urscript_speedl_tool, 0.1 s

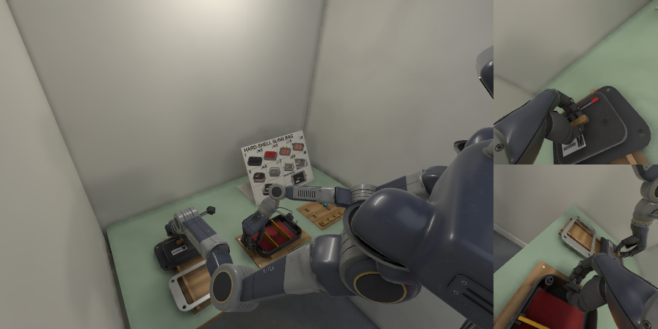R 49 779 653, -1 100 -2, -84 -2 -54, 20, tips 15 29 124, 24 64 126, 6 65 126, -10 41 62, -21 40 56. L -229 762 655, 0 100 0, 60 0 -80, 9, tips 15 -35 124, 24 -59 125, 7 -59 125, -10 -40 61, -21 -40 55. Base. Camera 1623, 1 53 85, 100 -3 0

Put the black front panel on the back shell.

speedl(in_tool([-0.008, 0.002, -0.060, 0.00, 0.00, 0.00]), a=5) # right
rq_move(202) # right
set_thumb([0.000, 0.000, 0.000]) # right
set_index([0.000, 0.000, 0.000]) # right
set_middle([0.000, 0.000, 0.000]) # right
set_ring([0.001, 0.003, 0.011]) # right
set_little([0.002, 0.000, 0.017]) # right
speedl(in_tool([0.000, 0.000, 0.000, 0.00, 0.00, 0.00]), a=5) # left
rq_move(255) # left
set_thumb([0.000, 0.000, 0.000]) # left
set_index([0.000, 0.000, 0.000]) # left
set_middle([0.000, 0.000, 0.000]) # left
set_ring([0.001, -0.001, -0.019]) # left
set_little([-0.005, 0.002, -0.016]) # left
set_base([0.000, 0.000, 0.00])
